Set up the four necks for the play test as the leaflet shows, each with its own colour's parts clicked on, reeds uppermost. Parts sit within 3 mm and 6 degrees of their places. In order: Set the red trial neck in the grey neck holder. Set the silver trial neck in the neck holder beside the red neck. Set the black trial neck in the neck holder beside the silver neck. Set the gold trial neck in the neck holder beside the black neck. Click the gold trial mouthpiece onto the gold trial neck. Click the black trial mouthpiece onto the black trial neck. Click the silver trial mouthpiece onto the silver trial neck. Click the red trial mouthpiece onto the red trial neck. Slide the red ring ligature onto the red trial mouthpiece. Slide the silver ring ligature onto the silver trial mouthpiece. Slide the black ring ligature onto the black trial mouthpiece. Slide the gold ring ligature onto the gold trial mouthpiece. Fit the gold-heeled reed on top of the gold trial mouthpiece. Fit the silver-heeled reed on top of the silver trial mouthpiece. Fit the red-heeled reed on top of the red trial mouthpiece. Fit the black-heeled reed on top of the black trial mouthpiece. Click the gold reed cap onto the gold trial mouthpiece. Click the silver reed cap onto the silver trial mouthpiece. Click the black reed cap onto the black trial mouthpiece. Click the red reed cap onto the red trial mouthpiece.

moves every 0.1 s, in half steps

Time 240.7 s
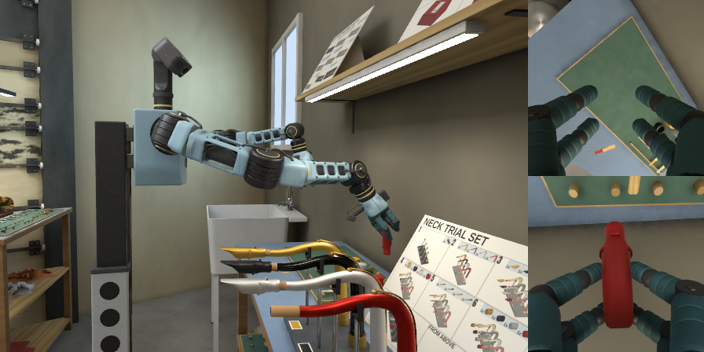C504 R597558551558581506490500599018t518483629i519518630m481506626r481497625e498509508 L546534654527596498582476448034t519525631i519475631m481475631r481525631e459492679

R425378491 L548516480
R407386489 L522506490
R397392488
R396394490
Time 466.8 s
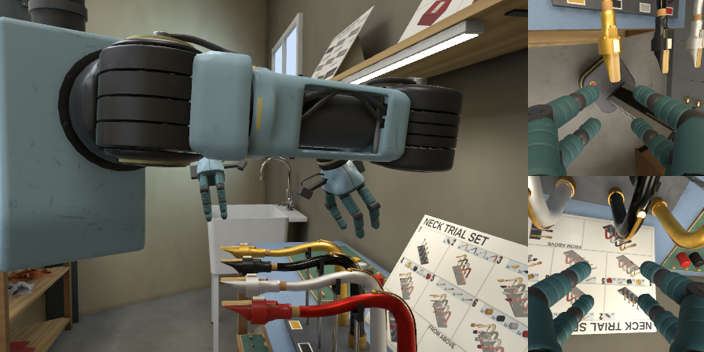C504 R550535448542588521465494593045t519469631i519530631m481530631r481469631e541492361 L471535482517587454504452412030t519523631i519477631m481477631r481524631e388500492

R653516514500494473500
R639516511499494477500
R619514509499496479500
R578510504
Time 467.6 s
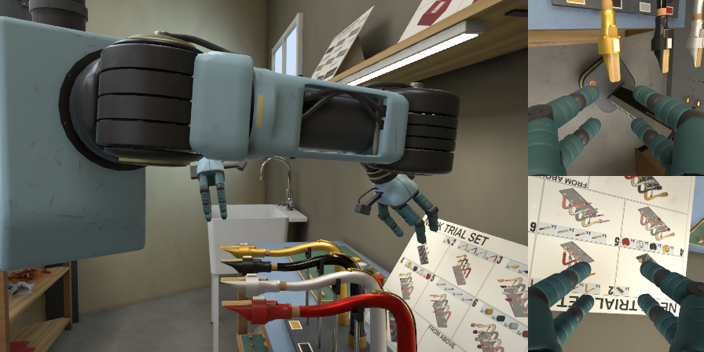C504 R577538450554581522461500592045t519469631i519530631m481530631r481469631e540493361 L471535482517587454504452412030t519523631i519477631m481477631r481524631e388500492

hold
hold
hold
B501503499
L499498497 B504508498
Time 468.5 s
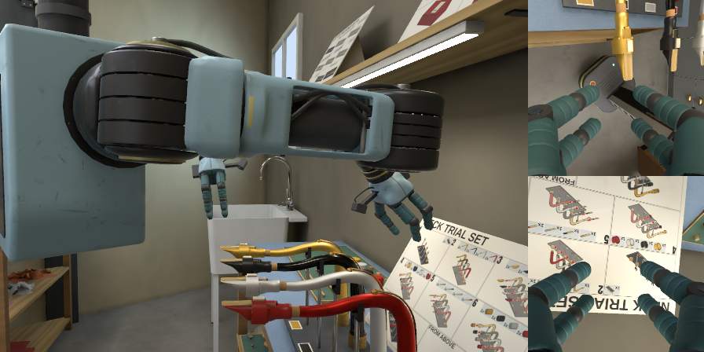C504 R576538457554581522462500593045t519469631i519530631m481530631r481469631e538492369 L471535490516587454503453412030t519523631i519477631m481477631r481524631e387500502

B518537491
B520541489
B522546488
B524550487
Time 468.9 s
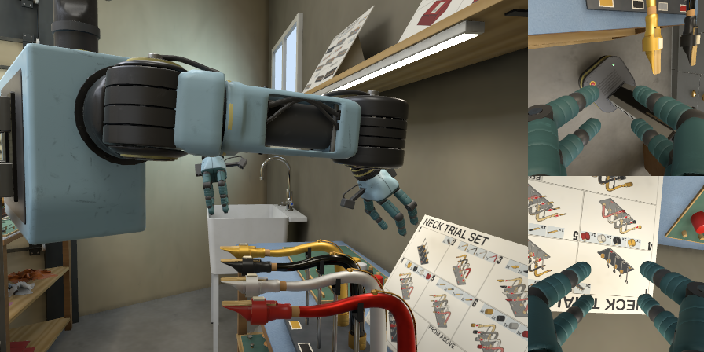C504 R574538470555581520465500594045t519469631i519530631m481530631r481469631e533492383 L470535507515587453500453412030t519523631i519477631m481477631r481524631e387500521

B526554487
B528557486
B529560485
B530562484
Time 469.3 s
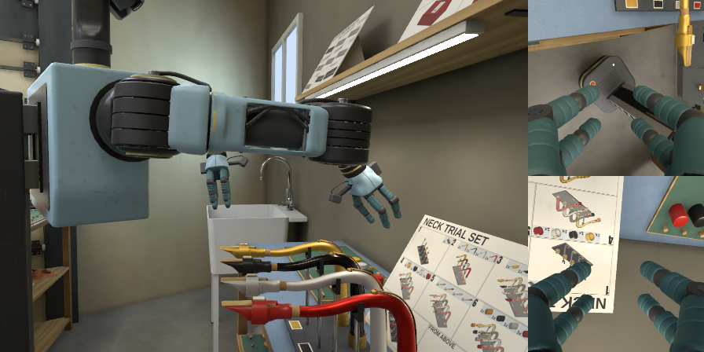C504 R571538490555581518469500595045t519469631i519530631m481530631r481469631e527492405 L469535531513587452496452412030t519523631i519477631m481477631r481524631e387500548

B531565483
B533566483
B533567483
B533567483
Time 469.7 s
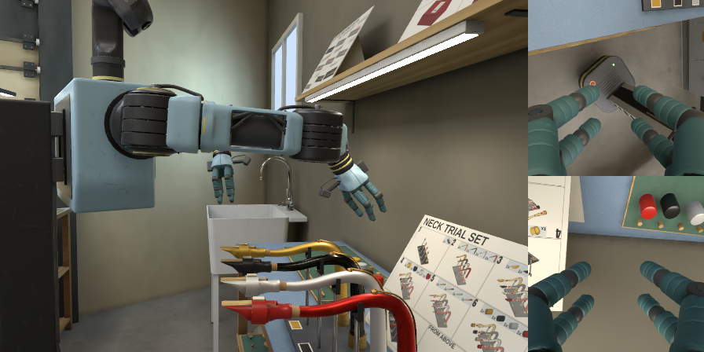C504 R569538513556581515474500597045t519469631i519530631m481530631r481469631e521492430 L469535559510587452492452412030t519523631i519477631m481477631r481524631e388500580

B533567483
B532566483
B531564483
B531563484
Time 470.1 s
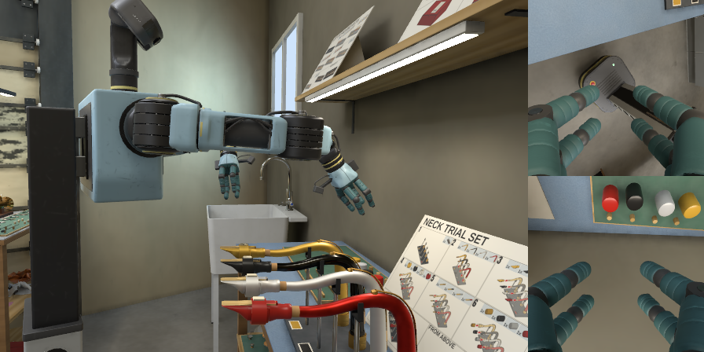C504 R569538533557581512478500598045t519469631i519530631m481530631r481469631e516492455 L471535584508587451488452413030t519523631i519477631m481477631r481524631e391500612

B530561485
B528558485
B526554486
B525551487
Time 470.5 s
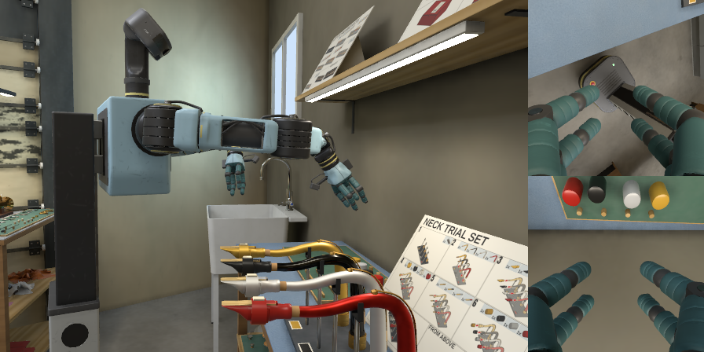C504 R570538557557581509483500599045t519469631i519530631m481530631r481469631e514492478 L474535612506587451484452414030t519523631i519477631m481477631r481524631e395500640

B523547488
B520543489
B518538491
B516533492
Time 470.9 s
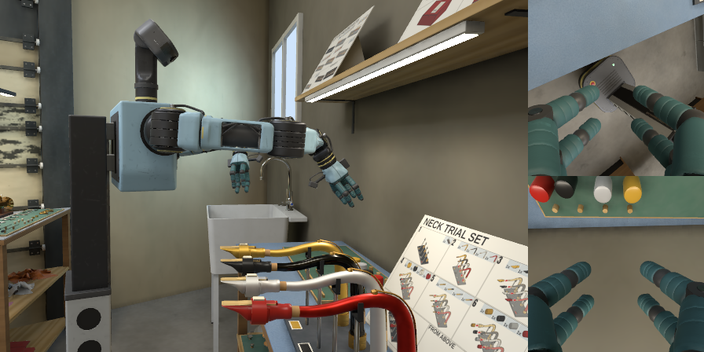C504 R570538572558581508487500599045t519469631i519530631m481530631r481469631e512492495 L477535630504587451481452414030t519523631i519477631m481477631r481524631e399500661

B513527493
B510521494
B507515496
B505510497
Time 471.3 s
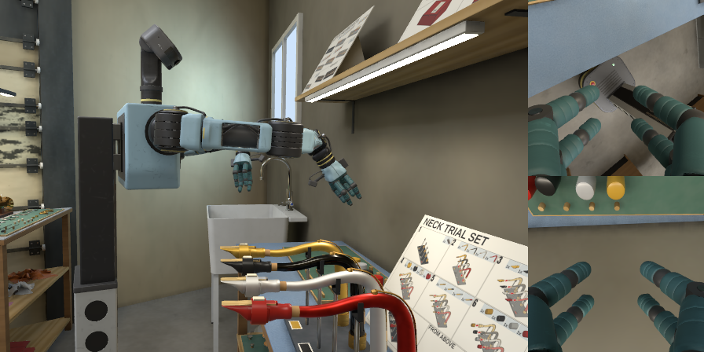C504 R571538579558581507488500599045t519469631i519530631m481530631r481469631e511492503 L479535639503587451480452415030t519523631i519477631m481477631r481524631e401500672

hold
hold
hold
hold
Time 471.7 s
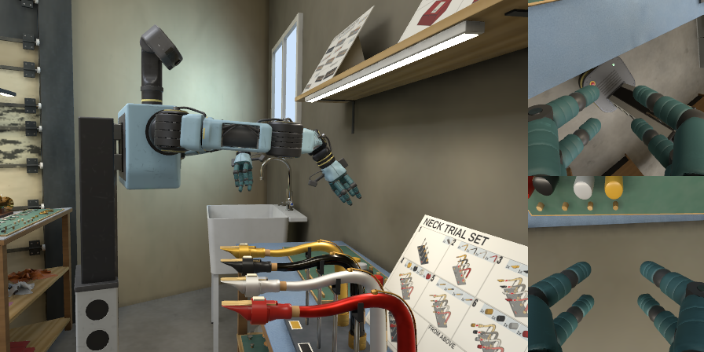C504 R571538580558581507489500599045t519469631i519530631m481530631r481469631e511492504 L479535640503587451479452415030t519523631i519477631m481477631r481524631e402500673

hold
hold
R504530499
R509566499
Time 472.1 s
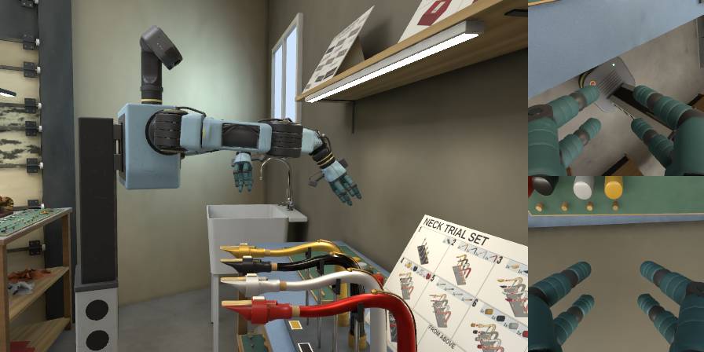C504 R572539580558581507489500599045t519469631i519530631m481530631r481469631e511493505 L479535640503587451479452415030t519523631i519477631m481477631r481524631e402500673

R508604496
R503624497
R499636497
R497636497
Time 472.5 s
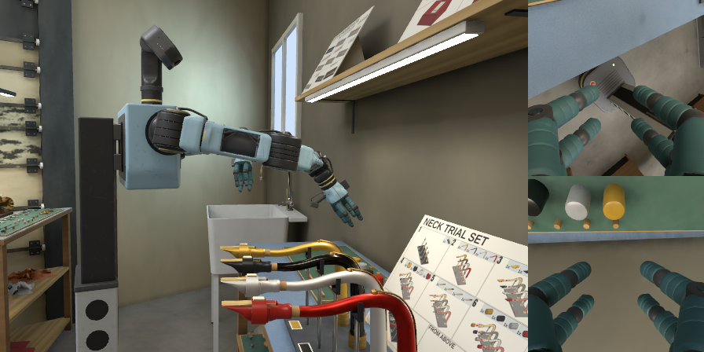C504 R573555580558581506489500599045t519469631i519530631m481530631r481469631e510502507 L479535640503587451479452414030t519523631i519477631m481477631r481524631e402500673

R497624497e481550525
R495602496
R497564497
R497530497
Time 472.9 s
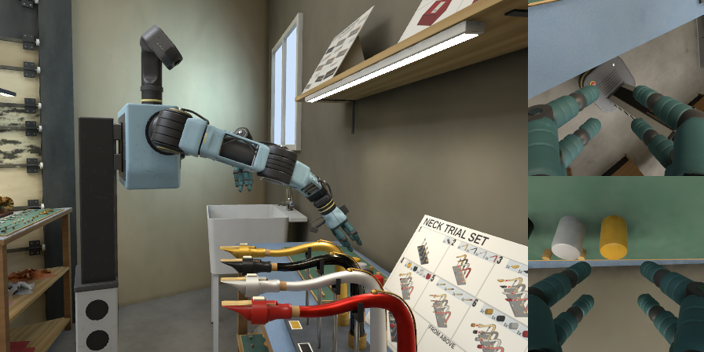C504 R573577580558581506489500599045t519469631i519530631m481530631r481469631e507509511 L479535640503587451479452415030t519523631i519477631m481477631r481524631e402500673

hold
hold
hold
R508512496500498500500
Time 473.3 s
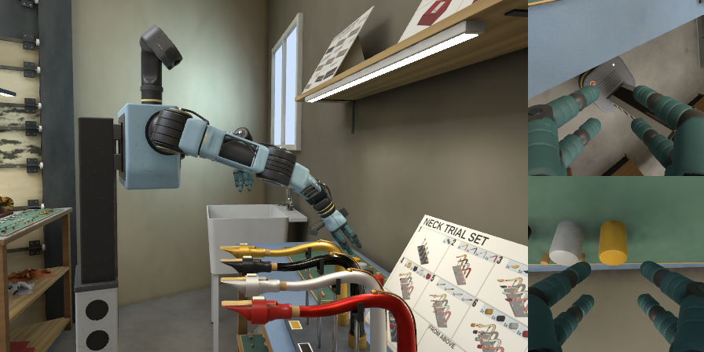C504 R573578580558581507489500599045t519469631i519530631m481530631r481469631e507510511 L479535640503587451479452415030t519523631i519477631m481477631r481524631e402500673

R518526497
R526538498
R528540498
R523538499
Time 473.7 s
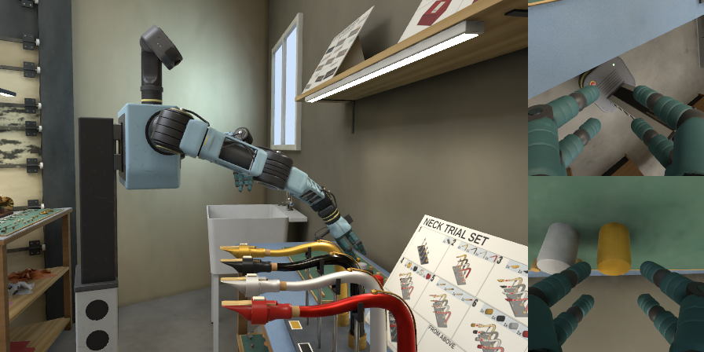C504 R577585580557582507488500599045t519469631i519530631m481530631r481469631e505513516 L479535640503587451479452414030t519523631i519477631m481477631r481524631e402500673

R519528500t500505500i500495500m500495500r500505500
R511518497
Rt500505500i500495500m500495500
Rt500501500i500499500m500499500r500502500
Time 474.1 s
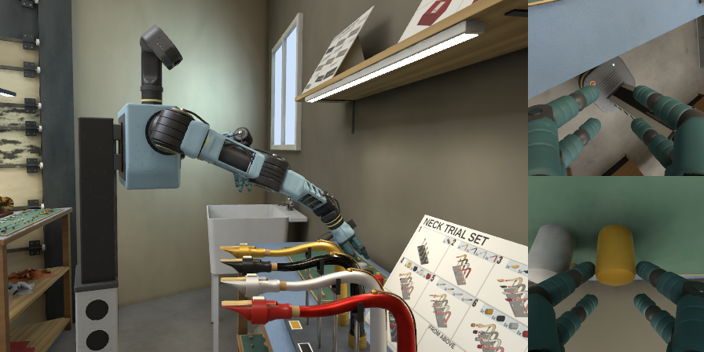C504 R580588580558581507488500599036t519474631i519526631m481526631r481473631e502515522 L479535640503587451479452415030t519523631i519477631m481477631r481524631e402500673

Rt500510497i500486496m500485495r500514496
R497498497t500522492i500467486m500467485r500533486
Rt500532485i500454472m500455472r500545473
Rt500534482i500452467m500462472r500539472
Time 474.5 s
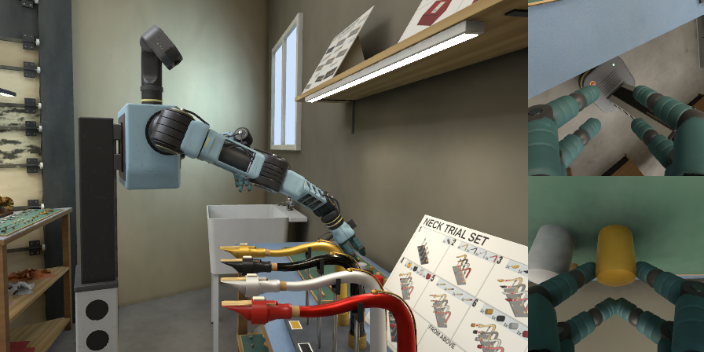C504 R580588580558581507488500599029t519477630i519523630m481504624r481495624e502515522 L479535640503587451479452415030t519523631i519477631m481477631r481524631e402500673

R497494497t500536481i500450464m500471478r500529478 L503498499500498500500t500502500i500498500m500498500r500502500
R497478495 L529498509503482503500
R497458495502500501500t500535482 L562496522507462504500
R497428497 L598494534512442508500
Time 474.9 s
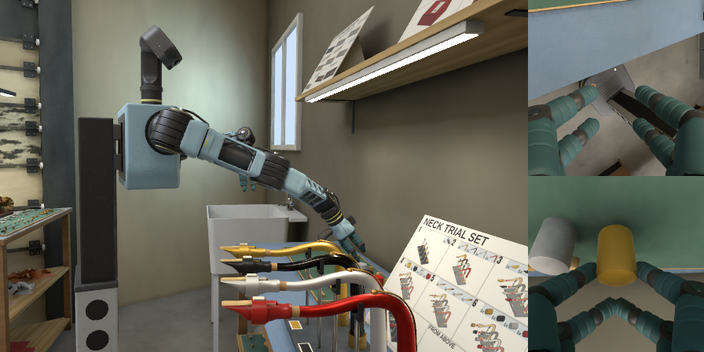C504 R579584580558581507488500599029t519478629i519523630m481504624r481494625e503513520 L486535643508588453492454412034t519525631i519475631m481475631r481525631e405500672

R492406499503504503500 L623494542516428509500
R479386506512514508500e527448461 L634492547518420510500
R460378514523526514500 L638492549520418509500
R435380525538540520500 L638492549523418505500
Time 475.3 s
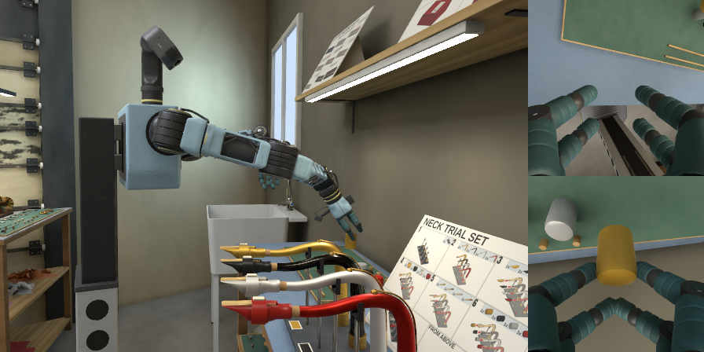C504 R575565582555583509497491600029t519478629i519523630m481504624r481494625e508506512 L509534652519593468535463414034t519525631i519475631m481475631r481525631e420499668

R416386534548552526500 L636492548524420504500
R406394539555560530500 L623492544525426500500
R401400540557564533500 L604492536521436499500
R399412541559566534500 L567494521518458497500
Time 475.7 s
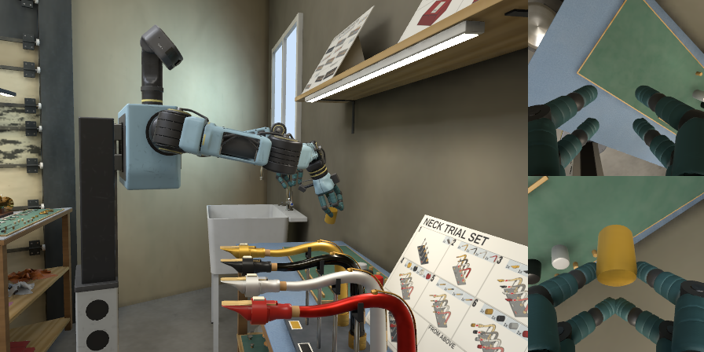C504 R562549588546587518529466589029t519478629i519523630m481504624r481494625e510502506 L528534659526596487566473430034t519525631i519475631m481475631r481525631e438494659

R398420543559566534500e501498490
R395430544560566534500
R394434543560566534500
R394444543560566534500
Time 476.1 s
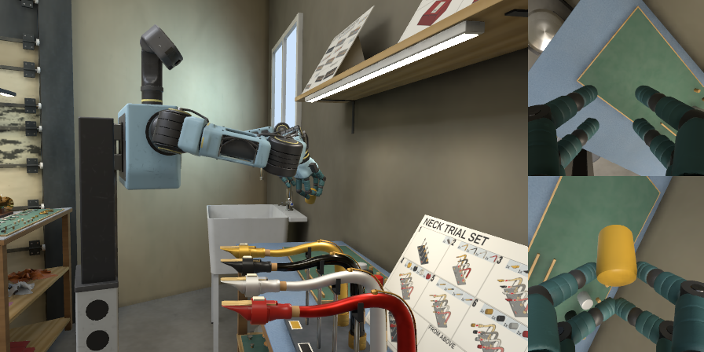C504 R542535597538586534571449549029t519478629i519523630m481504624r481494625e510502504 L532533661527596494572476435034t519525631i519475631m481475631r481525631e441493656

R396454542560566534500
R397462545560566534500
R397468545560566534500
R395476544560566534500
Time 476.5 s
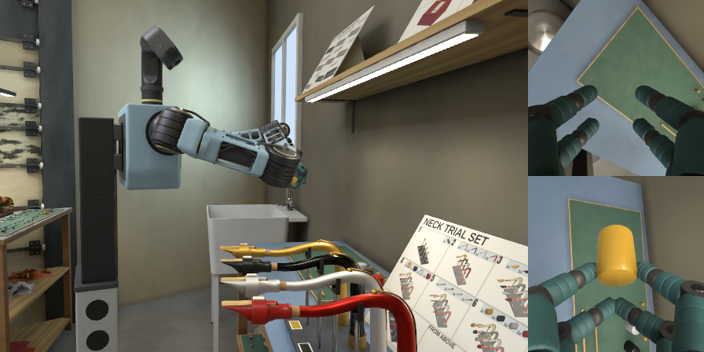C504 R525529605539578549590456499029t519478629i519523630m481504624r481494625e508509506 L532533661527596494572476435034t519525631i519475631m481475631r481525631e441493656

R395484544560566534500
R395496544561566532500
R396504542559564532500e457564549
R406508537554558528500e455558549
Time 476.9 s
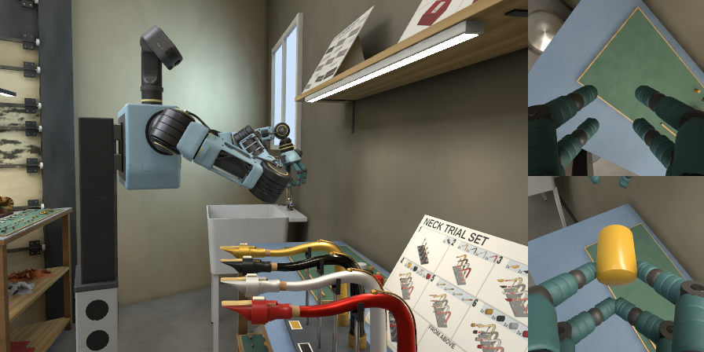C504 R507528613546567558586483452029t519478629i519523630m481504624r481494625e502520513 L532533661527596494572476435034t519525631i519475631m481475631r481525631e441493656

R421506531546548525500e458546545
R448502519531532516500e469530530
R474500508
hold
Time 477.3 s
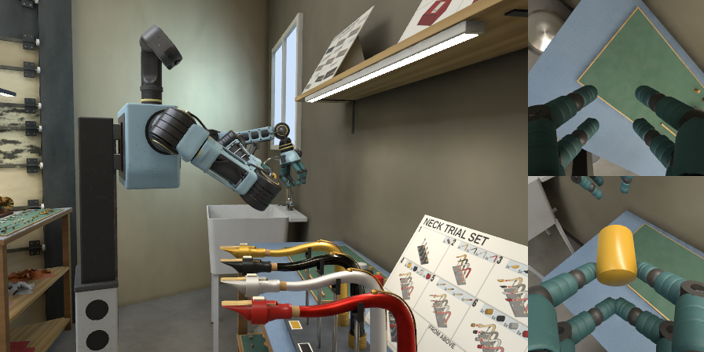C504 R499528617551562560577500436029t519478629i519523630m481504624r481494625e496526519 L532533661528596494572476435034t519525631i519475631m481475631r481525631e441493656

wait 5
L497498497
hold
Rt500534483i500449463
hold
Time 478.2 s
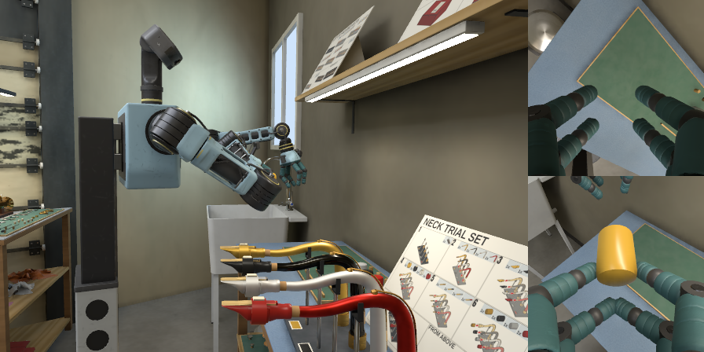C504 R499528617551562560577500436029t519478629i519523630m481504624r481494625e496526519 L532533661528596494572476435034t519525631i519475631m481475631r481525631e441493656

hold
B498498497
B493494490
B486488478
B478482466
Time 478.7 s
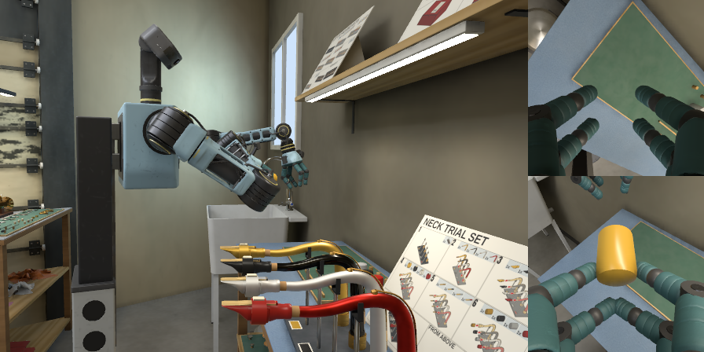C504 R500529612552562558575500433029t518478629i519523630m481504624r481494625e494526513 L534534655527596493570475433034t519525631i519475631m481475631r481525631e443493651

R496496486 B471476454
B464471445
B458467437
B453464430
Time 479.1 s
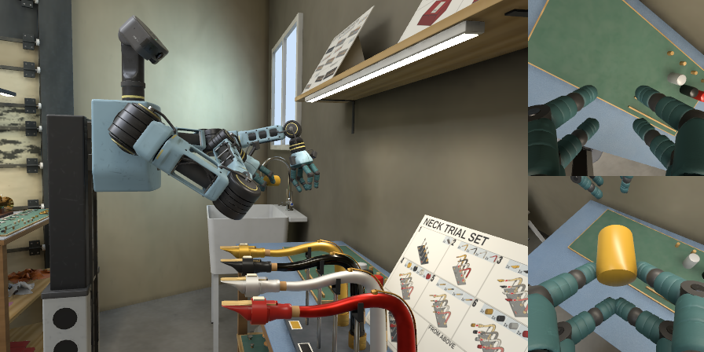C504 R500529578561562550563500423029t518478629i519523630m481504624r481494625e479526482 L541533615526596489558476423034t519525631i519475631m481475631r481525631e450493628

B450462425
B448461422
B447460420
B448460420
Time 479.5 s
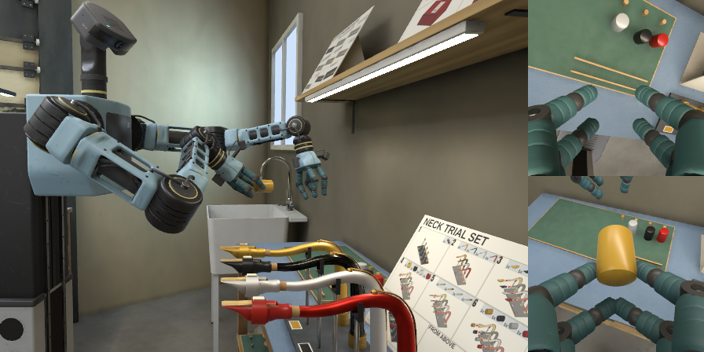C504 R492528538570562537547500412029t518478629i519523630m481504624r481494625e449526444 L540533566523596484542476413034t519525631i519475631m481475631r481525631e454493592

B449461423
B452463428
B456466434
B462470441
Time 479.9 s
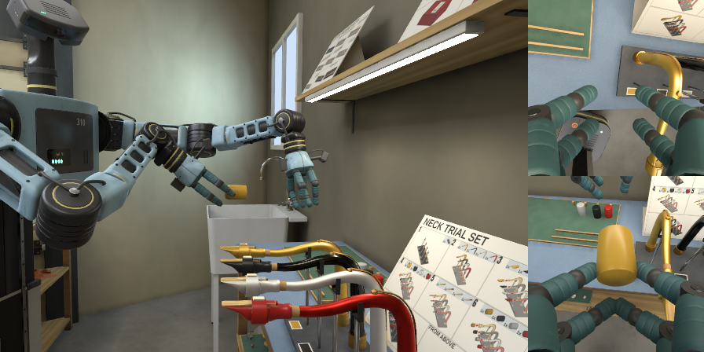C504 R472528491577561519524500403029t518478629i519523630m481504624r481494625e413526414 L525533506519596480519476405034t519525631i519475631m481475631r481525631e449493557

B467474450
B474479460
B482485472
B490492484
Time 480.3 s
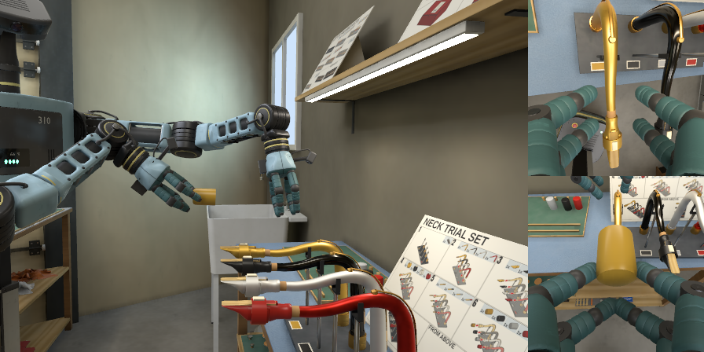C504 R458528470578561510512500401029t518478629i519523630m481504624r481494625e390526401 L512533479516596477507476403034t519525631i519475631m481475631r481525631e444493538

hold
hold
hold
hold
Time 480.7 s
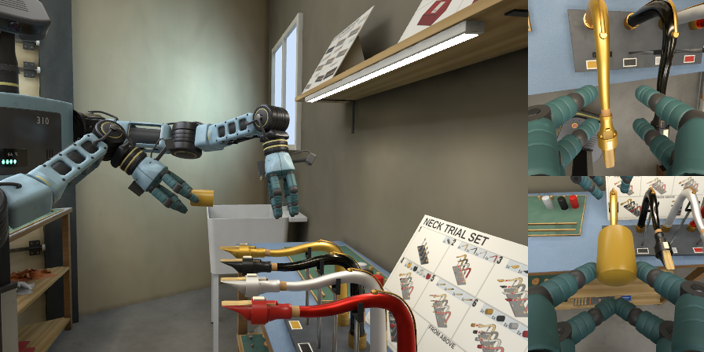C504 R458529469578562508511500401029t518478629i519523630m481504624r481494625e388526400 L513534478516596477507476403034t519525631i519475631m481475631r481525631e443493537

hold
L490494497
hold
hold
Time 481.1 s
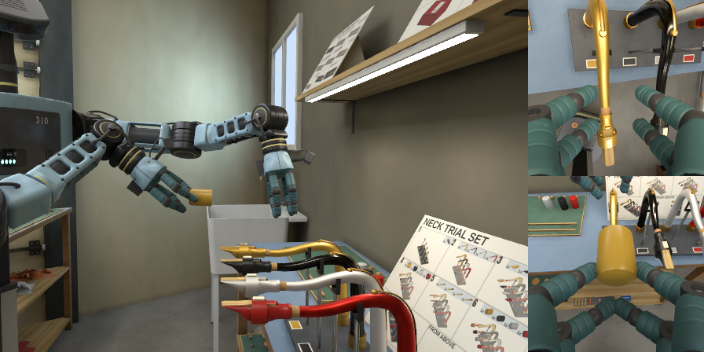C504 R457528469578561509511500401029t518478629i519523630m481504624r481494625e388526400 L512533477516596477507476403034t519525631i519475631m481475631r481525631e443493537

Ri500449462
hold
hold
hold
